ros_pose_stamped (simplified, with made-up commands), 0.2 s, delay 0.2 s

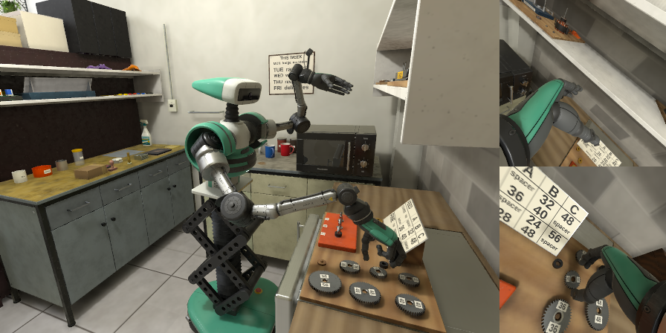R 654 -314 920, -1 0 -100, 100 2 -1, 53, tips 15 12 125, 23 81 125, 6 81 125, -10 40 66, -21 39 59. L 469 210 1399, 73 -55 -41, -59 -81 4, 96, tips 15 12 123, 21 -106 124, 4 -106 125, -13 -107 122, -28 -104 102. Base. Camera 593 -1080 1409, -39 88 -28, 92 40 -3
right_pose: {position: {x: 0.6542, y: -0.3140, z: 0.9195}, orientation: {x: -0.700, y: -0.714, z: 0.004, w: 0.002}}
right_gripper: {position: 0.0535}
right_thumb: {thumb_x: 0.0153, thumb_y: 0.0124, thumb_z: 0.1248}
right_index: {index_x: 0.0234, index_y: 0.0808, index_z: 0.1252}
right_middle: {middle_x: 0.0061, middle_y: 0.0810, middle_z: 0.1254}
right_ring: {ring_x: -0.0098, ring_y: 0.0402, ring_z: 0.0659}
right_little: {little_x: -0.0215, little_y: 0.0393, little_z: 0.0593}
left_pose: {position: {x: 0.4694, y: 0.2104, z: 1.3991}, orientation: {x: 0.802, y: -0.250, z: 0.511, w: 0.184}}
left_gripper: {position: 0.0960}
left_thumb: {thumb_x: 0.0150, thumb_y: 0.0120, thumb_z: 0.1231}
left_index: {index_x: 0.0211, index_y: -0.1057, index_z: 0.1242}
left_middle: {middle_x: 0.0040, middle_y: -0.1062, middle_z: 0.1253}
left_ring: {ring_x: -0.0126, ring_y: -0.1069, ring_z: 0.1216}
left_little: {little_x: -0.0282, little_y: -0.1044, little_z: 0.1022}
base: {forward: 0.0000, left: 0.0000, turn_left: 0.000}

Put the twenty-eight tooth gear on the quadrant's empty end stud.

right_pose: {position: {x: 0.6535, y: -0.3135, z: 0.9087}, orientation: {x: -0.701, y: -0.714, z: 0.005, w: 0.001}}
right_gripper: {position: 0.0532}
right_thumb: {thumb_x: 0.0154, thumb_y: 0.0129, thumb_z: 0.1248}
right_index: {index_x: 0.0234, index_y: 0.0807, index_z: 0.1253}
right_middle: {middle_x: 0.0060, middle_y: 0.0817, middle_z: 0.1255}
right_ring: {ring_x: -0.0098, ring_y: 0.0401, ring_z: 0.0658}
right_little: {little_x: -0.0213, little_y: 0.0393, little_z: 0.0591}
left_pose: {position: {x: 0.4695, y: 0.2102, z: 1.3990}, orientation: {x: 0.802, y: -0.250, z: 0.511, w: 0.184}}
